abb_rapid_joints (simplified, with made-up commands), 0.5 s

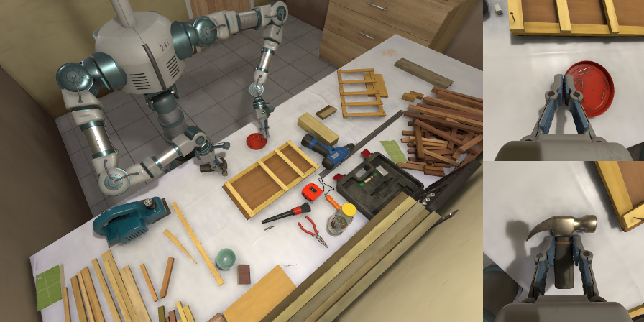R joints 53 17 -94 114 -140 81 37, 304 58 21, 15 19 -97, 87 -49 4, 27. L joints 24 88 -88 128 -35 -31 -63, 297 342 24, 65 -24 -72, -15 -97 19, 2. Torso joints 381. Base. Camera 889 -136 931, -49 27 -83, 57 82 -7
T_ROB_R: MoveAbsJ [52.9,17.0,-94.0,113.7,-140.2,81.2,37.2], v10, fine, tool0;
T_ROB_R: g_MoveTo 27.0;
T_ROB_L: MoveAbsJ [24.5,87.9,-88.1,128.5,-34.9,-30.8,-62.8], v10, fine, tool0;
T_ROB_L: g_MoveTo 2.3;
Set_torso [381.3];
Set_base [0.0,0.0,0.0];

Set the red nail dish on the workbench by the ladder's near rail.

T_ROB_R: MoveAbsJ [53.1,17.0,-93.7,113.9,-139.9,81.6,37.2], v10, fine, tool0;
T_ROB_R: g_MoveTo 44.1;
T_ROB_L: MoveAbsJ [24.6,88.3,-88.0,128.9,-34.3,-30.7,-63.2], v10, fine, tool0;
T_ROB_L: g_MoveTo 16.0;
Set_base [0.0,0.2,0.0];
